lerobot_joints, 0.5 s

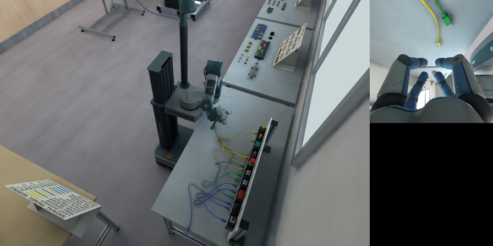R joints -27 108 15 130 -43 71 -170, 332 -24 142, 11 67 -74, -61 63 48, 32, tips 0 -26 157, 26 0 157, 0 25 157, -25 0 157. Torso joints 576. Base. Camera 497 -1027 1385, -25 54 -81, 91 41 -1
{"j1.pos": -27.0, "j2.pos": 108.2, "j3.pos": 14.9, "j4.pos": 130.0, "j5.pos": -42.5, "j6.pos": 71.4, "j7.pos": -170.3, "grip.pos": 20, "thumb_x.pos": 0.0, "thumb_y.pos": -25.7, "thumb_z.pos": 157.4, "index_x.pos": 25.7, "index_y.pos": 0.0, "index_z.pos": 157.2, "middle_x.pos": 0.0, "middle_y.pos": 25.5, "middle_z.pos": 157.4, "ring_x.pos": -25.4, "ring_y.pos": 0.0, "ring_z.pos": 157.0, "t1.pos": 576.4, "forward.pos": 0.0, "left.pos": 0.0, "turn_left.pos": 0.0}

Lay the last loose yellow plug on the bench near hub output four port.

{"j1.pos": -62.7, "j2.pos": 128.2, "j3.pos": 32.0, "j4.pos": 119.9, "j5.pos": -36.5, "j6.pos": 62.5, "j7.pos": -173.0, "grip.pos": 20, "thumb_x.pos": 0.0, "thumb_y.pos": -25.7, "thumb_z.pos": 157.3, "index_x.pos": 25.8, "index_y.pos": 0.0, "index_z.pos": 157.2, "middle_x.pos": 0.0, "middle_y.pos": 25.3, "middle_z.pos": 157.3, "ring_x.pos": -24.8, "ring_y.pos": 0.0, "ring_z.pos": 157.2, "t1.pos": 576.1, "forward.pos": 0.0, "left.pos": 0.0, "turn_left.pos": 0.0}
